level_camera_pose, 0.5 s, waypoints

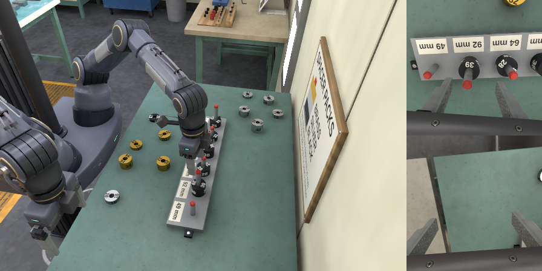R -295 604 368, 0 100 0, 19 0 98, 110. L -16 674 622, 6 100 -2, 32 0 95, 64. Base. Camera 1666, 0 67 74, 100 -1 0
R426651342500600500519500598110 L496668405506600498532500595064 B500500500

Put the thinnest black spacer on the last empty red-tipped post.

L484666430508600500516499599064
